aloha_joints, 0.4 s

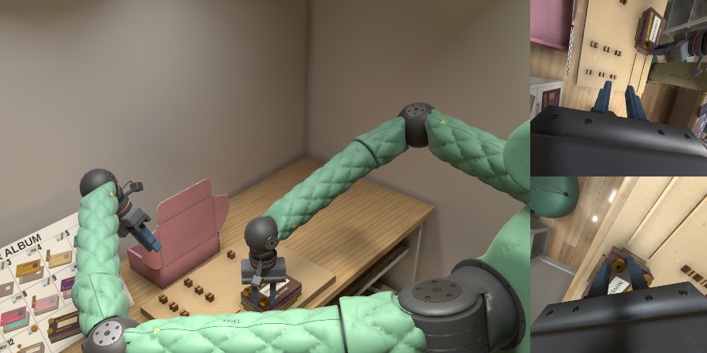R joints 94 0 -110 95 -88 69 -60, 632 265 902, 0 0 -100, 45 89 0, 32. L joints 72 59 -66 79 -70 103 -46, 809 487 1048, -28 -45 -85, -86 -27 42, 26. Torso joints 717. Camera -368 818 1942, 75 -42 -51, -50 -87 -2
[1.262, 1.027, -1.153, 1.374, -1.215, 1.796, -0.795, 0.23, 1.645, 0.002, -1.928, 1.654, -1.538, 1.208, -1.042, 0.29, 0.717]

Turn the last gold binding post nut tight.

[1.264, 1.027, -1.153, 1.375, -1.214, 1.798, -0.794, 0.23, 1.637, 0.006, -1.917, 1.655, -1.545, 1.218, -1.913, 0.29, 0.715]
